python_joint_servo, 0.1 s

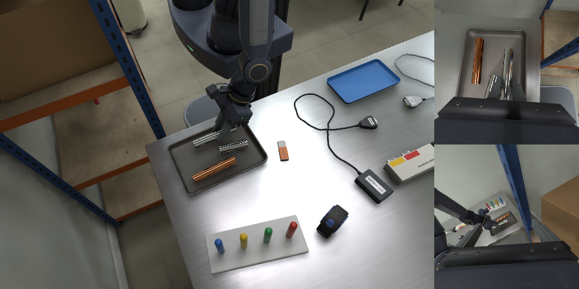R joints -31 4 8 127 75 23 95, 321 103 347, 25 88 -40, 88 -38 -29, 110. L joints 44 13 -26 137 91 26 18, 264 424 49, 51 1 -86, -9 -99 -6, 21. Torso joints 504. Camera 433 844 716, -18 -50 -85, -87 48 -9
right.servo_j([-0.539, 0.073, 0.138, 2.211, 1.304, 0.402, 1.649])
right.gripper.move(0.110)
left.servo_j([0.762, 0.229, -0.448, 2.394, 1.584, 0.461, 0.310])
left.gripper.move(0.021)
torso.move(0.504)

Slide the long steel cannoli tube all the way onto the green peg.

right.servo_j([-0.539, 0.070, 0.138, 2.212, 1.300, 0.402, 1.654])
left.servo_j([0.738, 0.135, -0.470, 2.344, 1.315, 0.439, 0.432])
left.gripper.move(0.000)
